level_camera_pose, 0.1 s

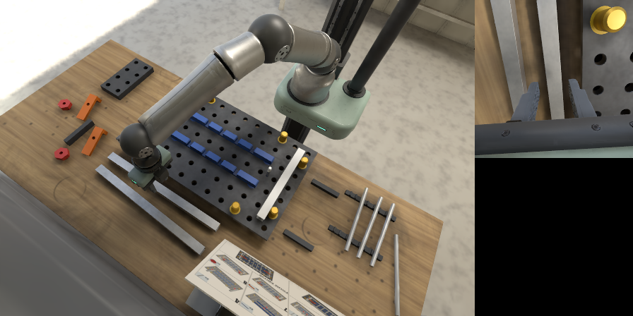R -180 731 320, 0 100 0, 54 0 84, 39. Base. Camera 807, 6 87 49, 100 -7 0
R455683330500600500554500584039 B500500500

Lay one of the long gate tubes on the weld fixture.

R455686330500600500554500584039
